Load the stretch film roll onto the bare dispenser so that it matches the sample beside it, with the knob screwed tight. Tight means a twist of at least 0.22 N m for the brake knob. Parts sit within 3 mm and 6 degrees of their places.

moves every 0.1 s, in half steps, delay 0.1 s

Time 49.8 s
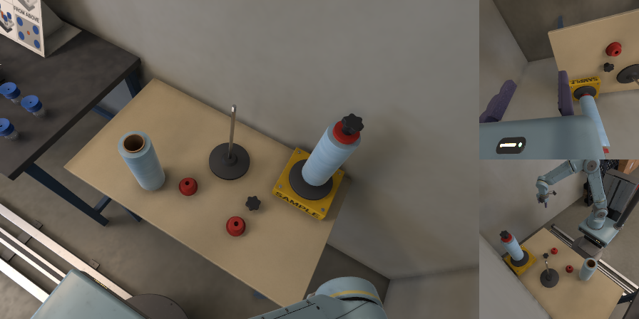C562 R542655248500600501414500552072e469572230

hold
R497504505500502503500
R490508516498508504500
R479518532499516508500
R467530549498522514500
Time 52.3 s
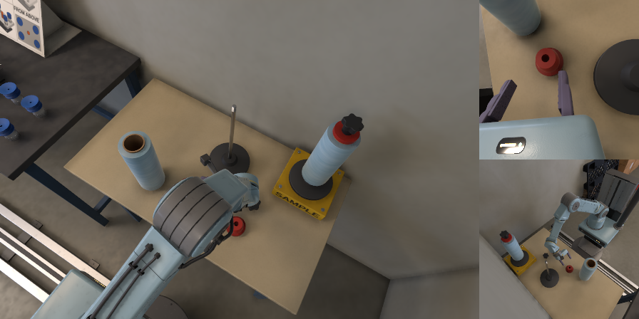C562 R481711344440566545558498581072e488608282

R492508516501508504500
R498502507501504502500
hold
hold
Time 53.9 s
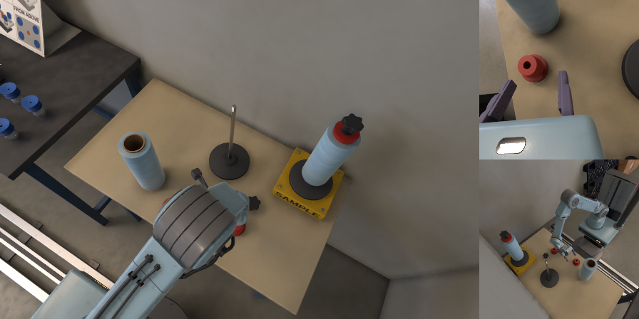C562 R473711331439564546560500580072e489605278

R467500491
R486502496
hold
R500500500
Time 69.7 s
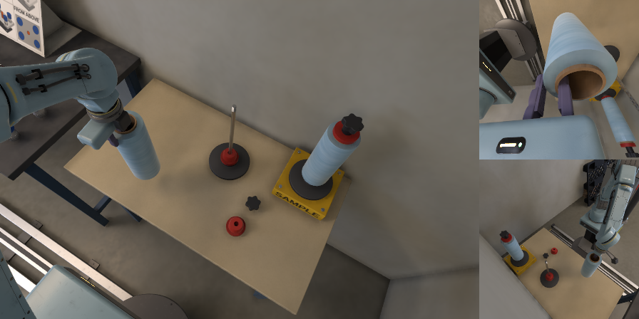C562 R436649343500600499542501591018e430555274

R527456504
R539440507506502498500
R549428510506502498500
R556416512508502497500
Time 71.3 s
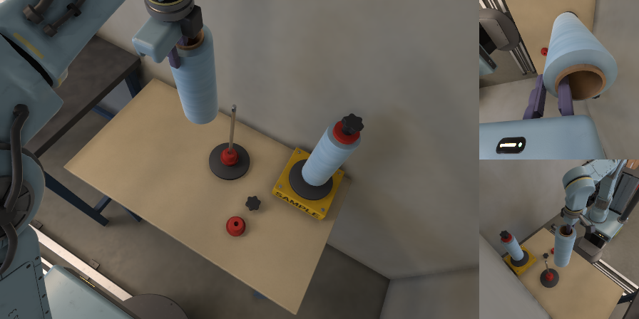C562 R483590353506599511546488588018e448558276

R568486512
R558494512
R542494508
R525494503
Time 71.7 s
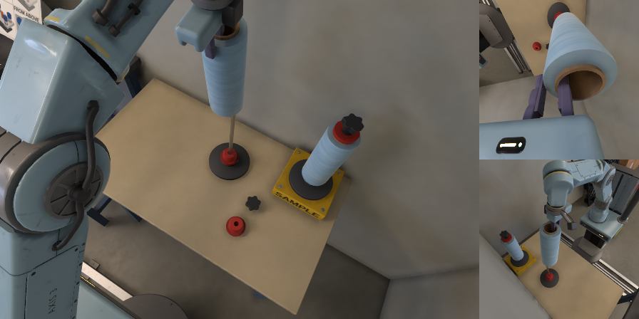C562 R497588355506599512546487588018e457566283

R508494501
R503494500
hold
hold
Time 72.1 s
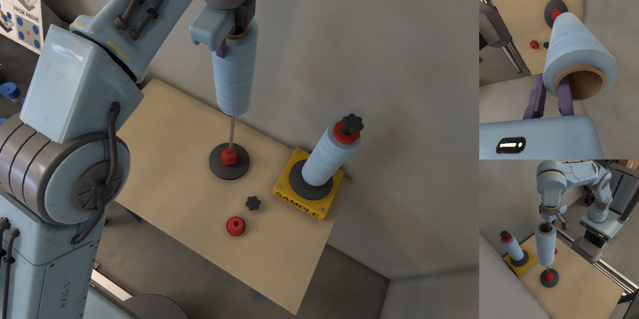C562 R499588356506599512546487588018e458567284

hold
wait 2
R498492501
hold
hold
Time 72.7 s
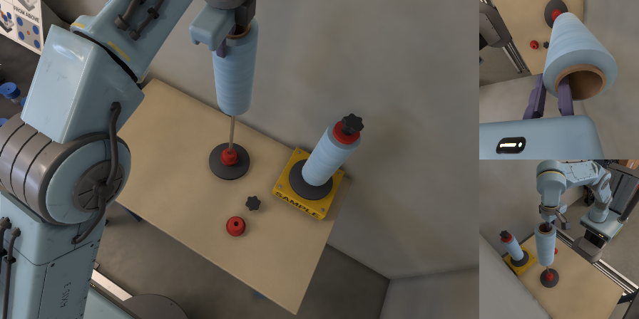C562 R499588356506599512546487588018e458567284

hold
R499500498
R500508500
R501526502
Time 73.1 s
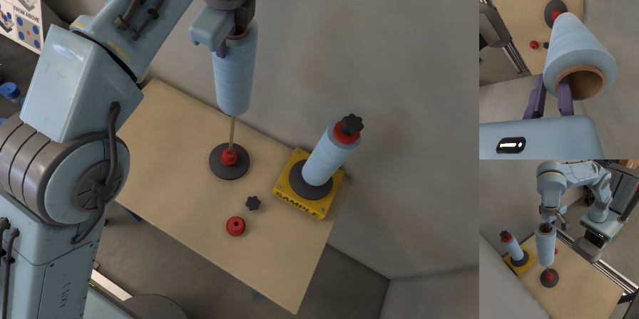C562 R499589356506599512546486588018e458567283

R504548505498500501500
R505568509495500504500
R508584514492500503500
R510594515492500503500
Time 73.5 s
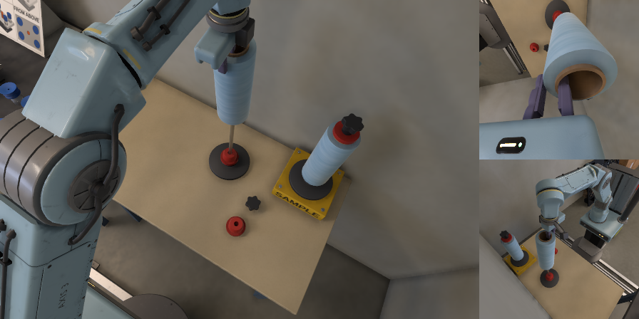C562 R500602358504599510546489588018e457567283

R510596515492500503500
R508596514492500503500
R506594511492500503500
R503594508495500504500
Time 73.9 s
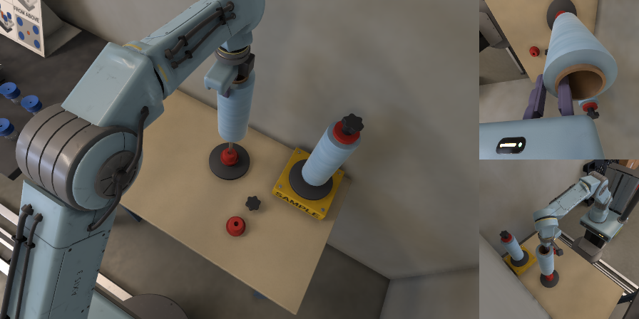C562 R502627362501600502546497589018e460574290

R502594506497500502500
R501590502
R499582498
R498564497
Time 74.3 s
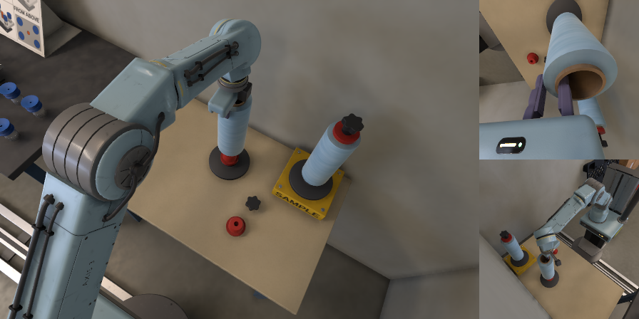C562 R503646363500600501547499588018e462578293

R500548497e512514508
R500534497
R500524497
R497516500
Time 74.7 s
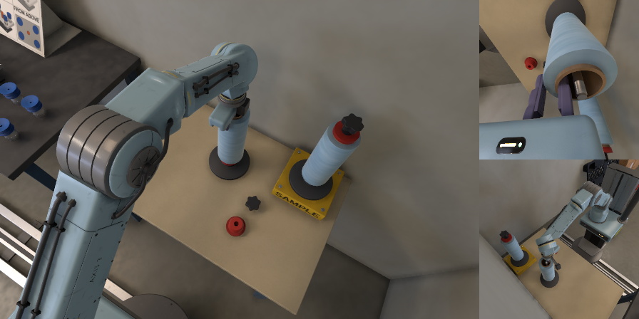C562 R503658362500600501547499588018e463581295

R498512501
R500508500
R499502498
hold
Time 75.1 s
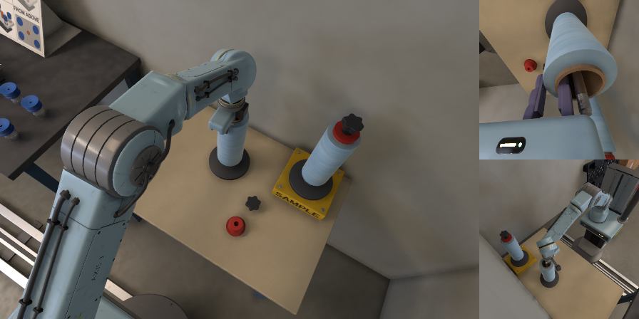C562 R503661362500600501547499588018e464583296

hold
R500502500498498501540
R500502500500498500540
R500502500500500500540
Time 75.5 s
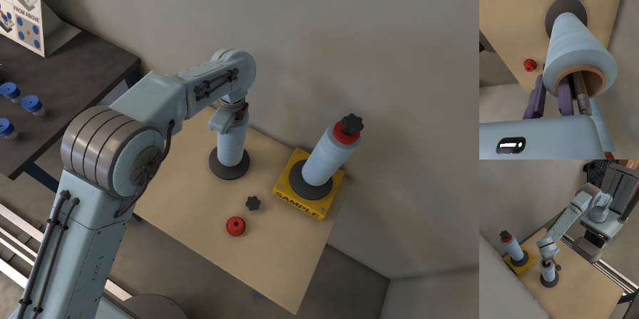C562 R503661362500600500546500589021e464583296

R500500500500500500540
R500502500500500500533
hold
R500500500
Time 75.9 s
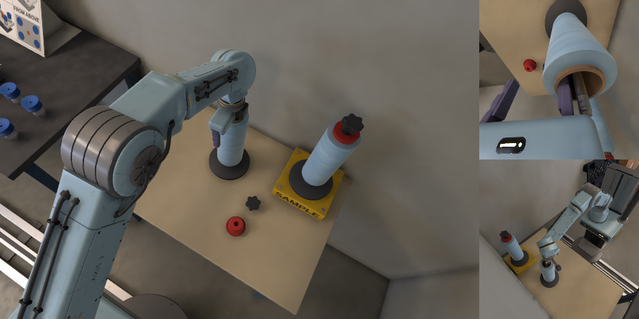C562 R503662362500600501546499589072e464583296

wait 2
R500498500
R500492500
R500478500
R501462502
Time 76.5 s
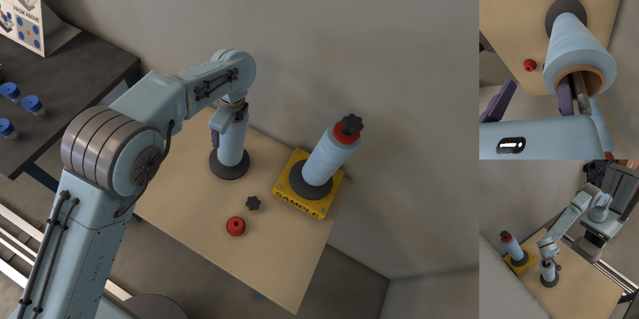C562 R503660362500600501546499589072e463582296

R501444502
R499432498
R494438487502504503500
R489454473508508507500
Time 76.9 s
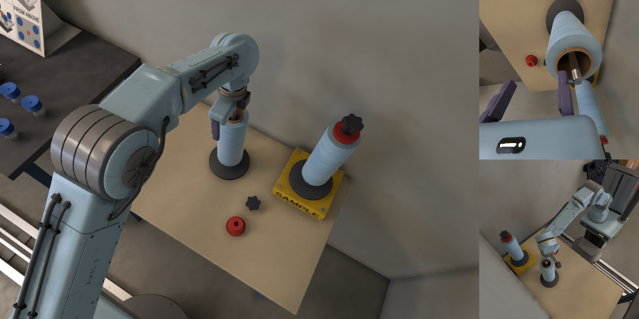C562 R502647362500600501546499589072e462577292

R484484454516514510500
R480514437522520515500
R488542428525524518500
R498564427529526520500
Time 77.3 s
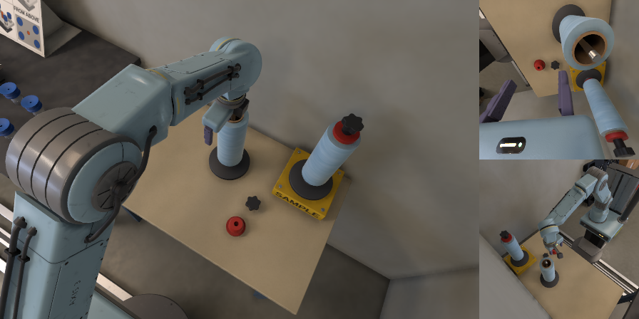C562 R499645353493599512555494583072e461567282

R512580432530528522500
R521582437530526522500
R526584443529524520500
R527578448525524518500
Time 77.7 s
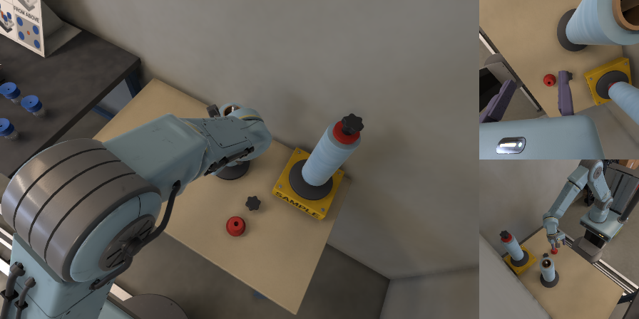C562 R501661338483592536572487568072e471563270

R525572452525522518500e605540436
R523570456524520517500e610550430
R526568456524520517500e605560429
R525568457524520517500e606576418
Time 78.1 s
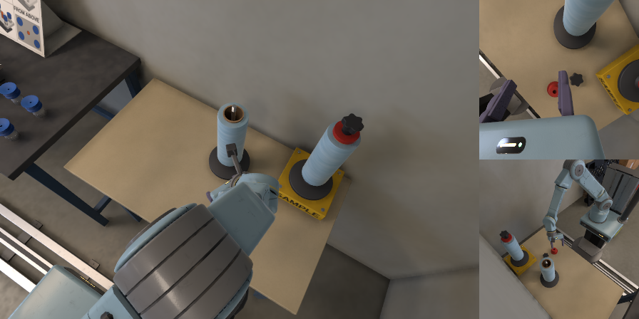C562 R508679326480579558586486549072e498575253

R525570454525522516500e609594400
R527572450527522517500e604612389
R529580446529524520500e593630385
R533584445530526522500
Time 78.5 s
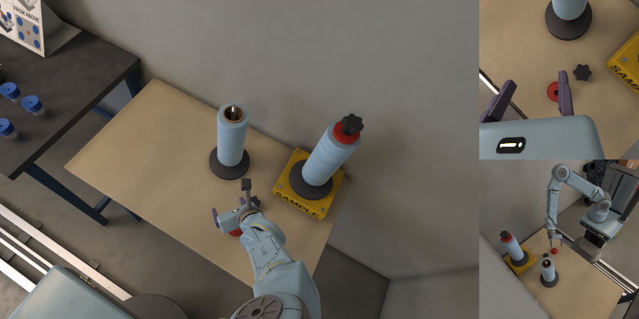C562 R513693317481567572593489534072e516591236

R530576448528524519500
R525564457523520513500
R518544471515514509500
R509526483509508508500
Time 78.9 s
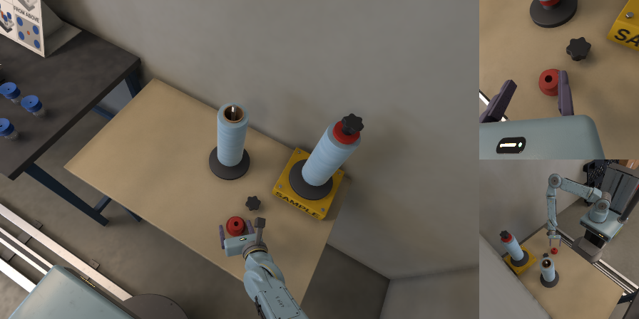C562 R520711305488547588599498514072e528620214

R504510492505504503500
hold
hold
R499506506
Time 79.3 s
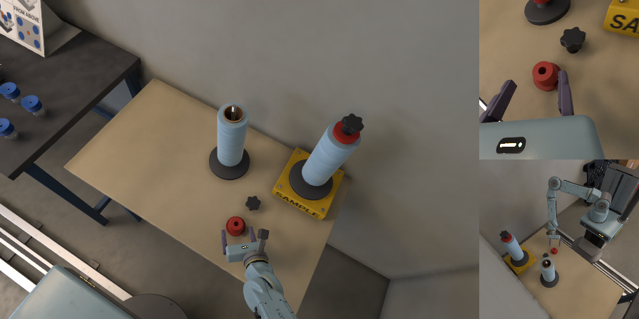C562 R521713303490543589599500511072e529623212

R500514510
R501526517e506528513
R502532524e507536515
R500534526
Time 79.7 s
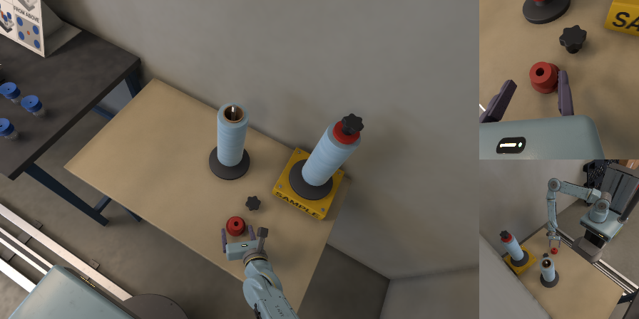C562 R521717306490543589599500512072e530629215

R499532521
R498528517
R497520512500500500488
R497510505
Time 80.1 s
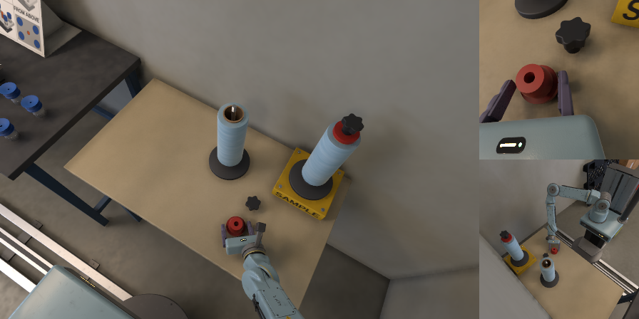C562 R521723311490543589599500512072e530634218

R497504502
R498502501500500500497
hold
hold
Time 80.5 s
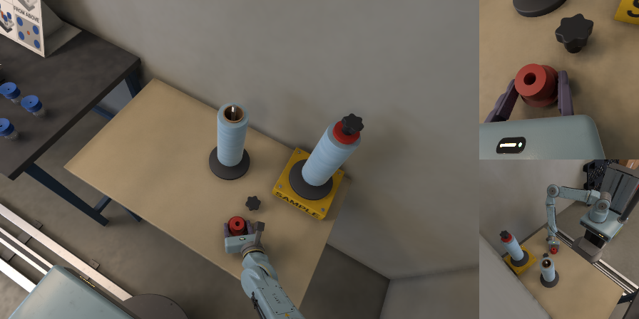C562 R520724311490543590599500512061e531635219

R498494501
R498482501
R501462504501500494500
R503444508503500488500
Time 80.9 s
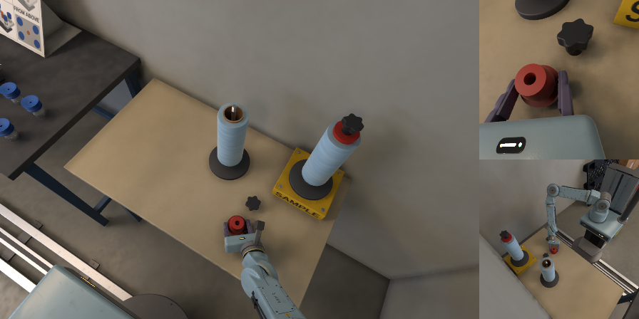C562 R520720312490543590599498512061e530631219

R504430515509498473500
R504422525516498456500
R506420533522498444500
R506428536523496439500
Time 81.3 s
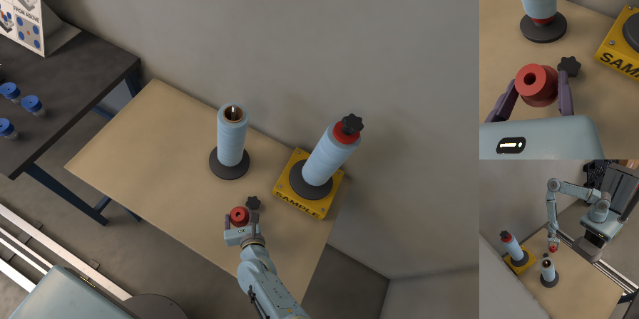C562 R521706316499537593596473511061e529622221

R507426538525496432500
R505420542527496425500
R504414543529496421500
R503410546529496418500e498498514
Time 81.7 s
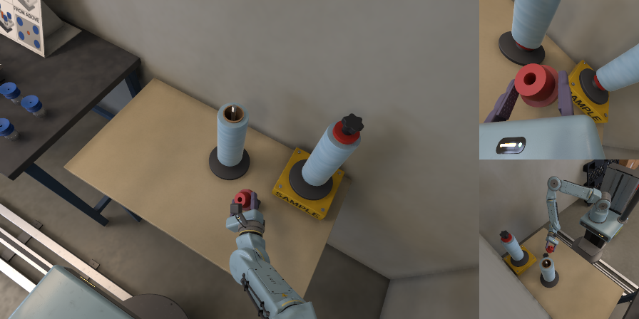C562 R522689325511516598568427504061e527616226

R503408546531496417500e500504510
R502410544531494417500e500504513
R499412544529494418500e500504513
R498412542529496418500
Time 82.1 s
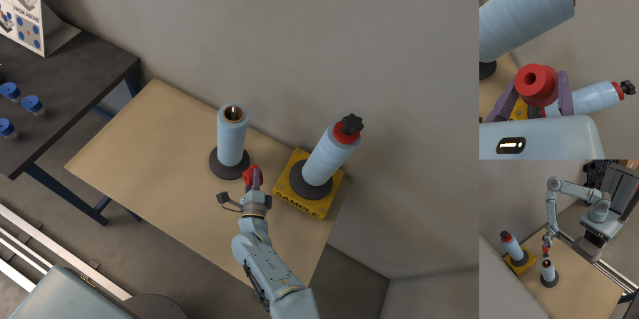C562 R523668335508486599511402485061e527615230

R497414541529496418500
R495416542530494419500
R487422541530494419500
R472428542529496418500
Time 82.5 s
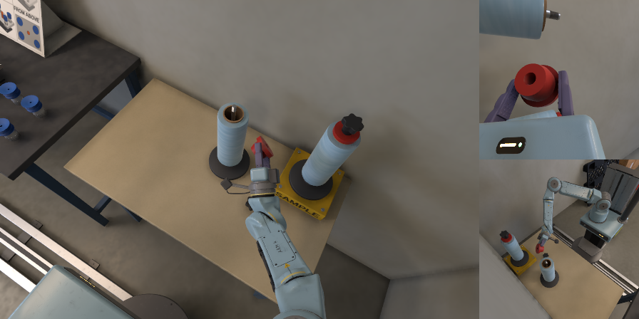C562 R521647345485463592448424461061e526614235

R458434541529496418500
R443444541530496419500
R437456540527496428500
R438468541521496440500
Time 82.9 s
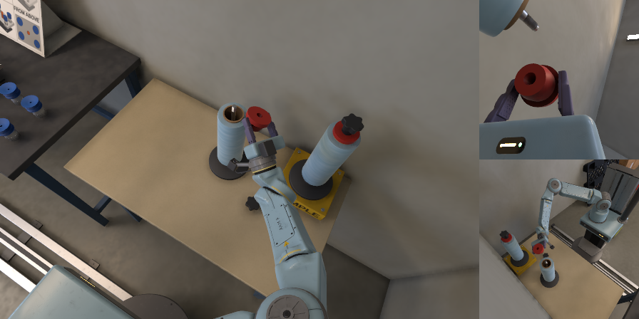C562 R509635354459461583418477448061e523611243

R448480541515498458500
R462492538508498475500
R474498531504498489500
R483502521
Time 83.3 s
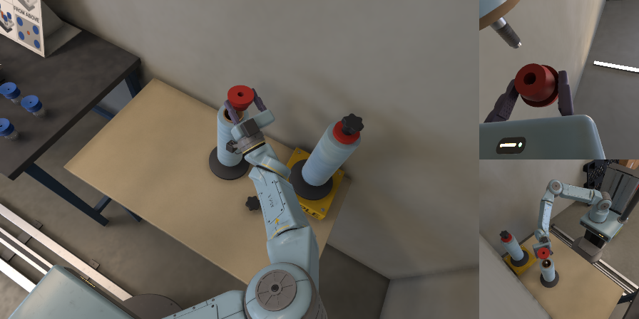C562 R500632362449465579416500446061e521611251

R493502513
R497500505
hold
hold
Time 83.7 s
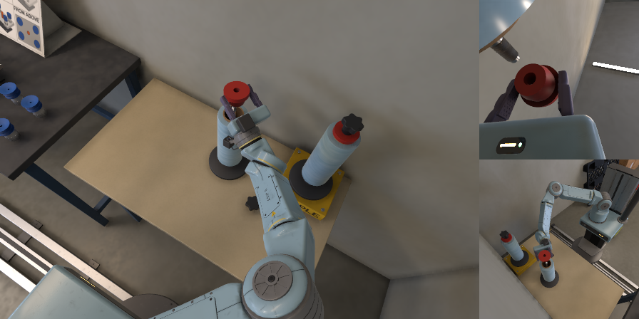C562 R499632364449465579416500446061e521611252

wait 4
R502502499
hold
R501500502
hold
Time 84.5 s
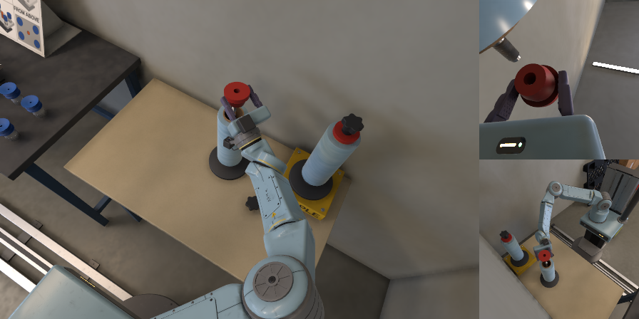C562 R499633364449465579416500446061e521611252

hold
R498506501
R497512505
R495522509
